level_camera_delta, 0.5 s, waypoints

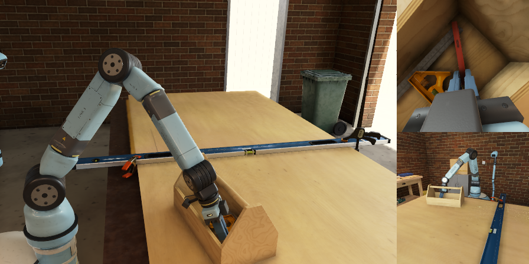R 94 698 903, 37 93 -7, -20 0 -98, 13. Camera 787, 1 35 94, 100 -2 0

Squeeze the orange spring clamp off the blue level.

R500500500500500499513
